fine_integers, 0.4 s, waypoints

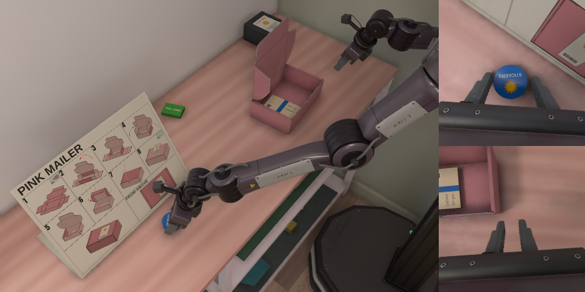R 407 -154 131, 40 0 -92, 0 -100 0, 22. L 557 585 18, 37 16 -91, 41 -91 0, 64. Base. Camera 108 1020 1076, 36 -53 -77, -83 -56 0
40706,-15417,13146,30723,-22,6359,2182,55745,58503,1845,-29274,-6217,-6198,6391,0,0,0

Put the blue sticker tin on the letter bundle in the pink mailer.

40757,-15497,13110,30737,22,6432,2182,55745,58503,1845,-29265,-6154,-6240,5991,-14,16,6
